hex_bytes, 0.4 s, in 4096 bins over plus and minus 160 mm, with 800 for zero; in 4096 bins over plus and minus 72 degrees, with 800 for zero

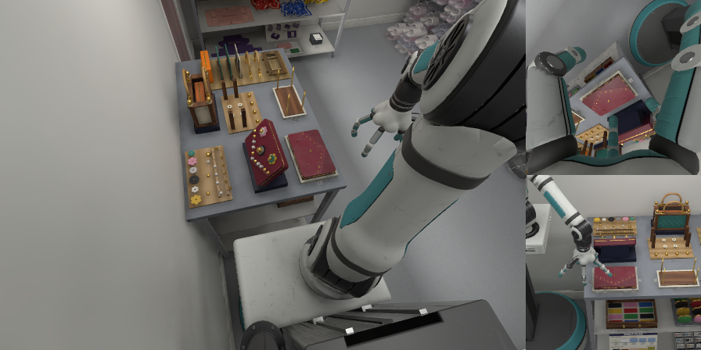R 360 582 462, 0 100 0, -98 0 -19, 121, tips 0 -72 147, 112 -37 129, 40 54 147, -40 54 147, -112 -37 129. Base. Head -12 60. Camera 825, 0 87 50, 100 0 0

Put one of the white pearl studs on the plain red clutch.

7EFAD08098058018176BD80088480080080080079B7767FF865776800800800800800800800800800
